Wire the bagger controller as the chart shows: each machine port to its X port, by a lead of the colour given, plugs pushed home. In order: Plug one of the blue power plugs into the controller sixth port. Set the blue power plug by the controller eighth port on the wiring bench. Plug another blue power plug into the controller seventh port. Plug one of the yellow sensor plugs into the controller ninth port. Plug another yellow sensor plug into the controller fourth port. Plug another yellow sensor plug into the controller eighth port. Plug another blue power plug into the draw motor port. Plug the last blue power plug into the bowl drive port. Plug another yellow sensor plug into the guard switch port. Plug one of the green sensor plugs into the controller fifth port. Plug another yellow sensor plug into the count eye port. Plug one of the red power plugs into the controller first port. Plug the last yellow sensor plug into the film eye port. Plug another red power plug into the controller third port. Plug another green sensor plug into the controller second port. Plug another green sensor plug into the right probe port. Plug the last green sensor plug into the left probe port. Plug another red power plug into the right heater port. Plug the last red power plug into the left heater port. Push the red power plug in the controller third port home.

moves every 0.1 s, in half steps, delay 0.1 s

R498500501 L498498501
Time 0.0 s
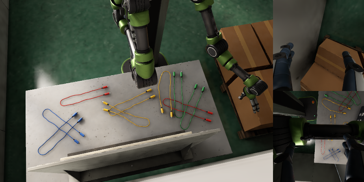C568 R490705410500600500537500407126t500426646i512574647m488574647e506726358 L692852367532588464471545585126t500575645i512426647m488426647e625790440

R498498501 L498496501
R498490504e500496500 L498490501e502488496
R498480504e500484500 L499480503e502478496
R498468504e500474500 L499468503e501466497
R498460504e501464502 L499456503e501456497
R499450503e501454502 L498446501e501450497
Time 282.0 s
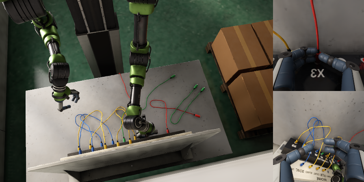C568 R411775339522596485556500583024t500479629i512520631m488521631e374733440 L512819305503599486599498512003t500509626i512489629m488487631e500745394

hold
hold
hold
hold
hold
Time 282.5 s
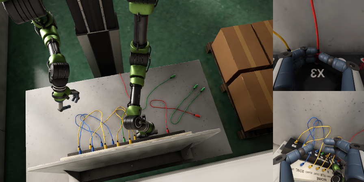C568 R411775339522596485556501583024t500479629i512520631m488521631e374733440 L512819305503599486599498511003t500509626i512489629m488487631e500745394

hold
hold
hold
hold
hold
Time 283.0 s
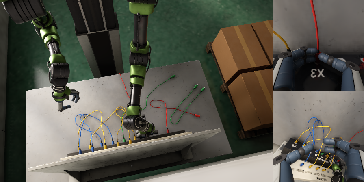C568 R411775339522596485556501583024t500479629i512520631m488521631e374733440 L512819305503599486599498511003t500509626i512489629m488487631e500745394

hold
hold
hold
hold
hold
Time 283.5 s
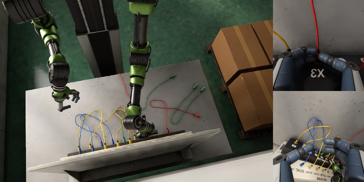C568 R411775339522596485556500583024t500479629i512520631m488521631e374733440 L512819305503599486599498512003t500509626i512489629m488487631e500745394

hold
hold
hold
hold
hold
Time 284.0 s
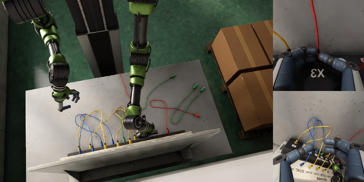C568 R411775339522596485556500583024t500479629i512520631m488521631e374733440 L512819305503599486599498512003t500509626i512489629m488487631e500745394

hold
hold
hold
hold
hold
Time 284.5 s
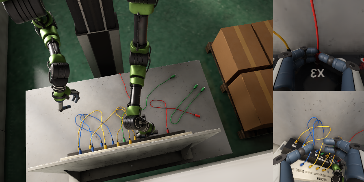C568 R411775339522596485556500583024t500479629i512520631m488521631e374733440 L512819305503599486599498512003t500509626i512489629m488487631e500745394

hold
hold
hold
hold
hold
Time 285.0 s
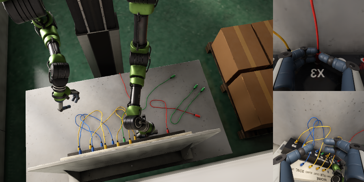C568 R411775339522596485556501583024t500479629i512520631m488521631e374733440 L512819305503599486599498512003t500509626i512489629m488487631e500745394

hold
hold
hold
hold
hold
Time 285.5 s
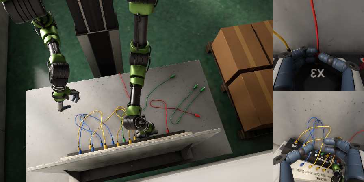C568 R411775339522596485556501583024t500479629i512520631m488521631e374733440 L512819305503599486599498512003t500509626i512489629m488487631e500745394

hold
hold
hold
hold
hold
